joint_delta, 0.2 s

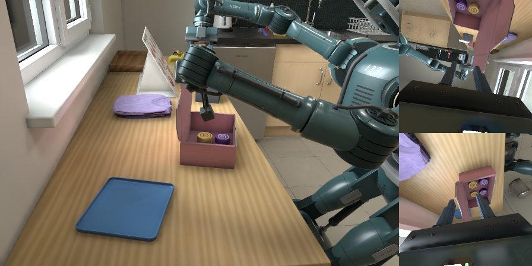R joints 117 26 -115 47 -41 90 -71, 597 -187 235, 0 42 -91, -100 0 1, 50. L joints 94 45 -76 63 150 -81 110, 560 173 281, -1 -93 -36, 100 -2 2, 40. Torso joints 258. Base. Camera 521 907 488, 6 -90 -43, -100 -8 4

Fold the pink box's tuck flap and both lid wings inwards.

R475446503388503535465500 L477389576334437450495500 B500500500
